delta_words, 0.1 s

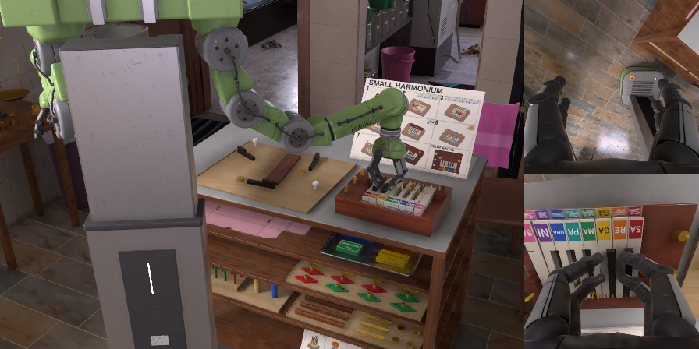R 347 836 1570, -2 100 -3, -85 0 53, 21, tips 18 -19 146, 18 19 146, -18 18 145, -18 -18 146. L -668 704 1734, 0 100 0, 100 0 2, 126, tips 18 74 147, 18 -74 147, -18 -74 147, -18 74 147. Base. Camera 1715, -2 45 89, 100 4 0

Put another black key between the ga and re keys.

R up 7 open 1t500500500i500500500m500501500r500500500 L right 0 tipaway 0 B500500500
